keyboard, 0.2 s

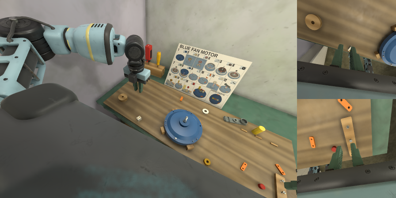R 507 482 -5, 0 100 0, 82 0 -57, 22. L -52 386 387, -1 100 0, 88 1 -48, 18. Base. Camera 574, 0 77 64, 100 0 0

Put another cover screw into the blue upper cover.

R> d14 f21 s6
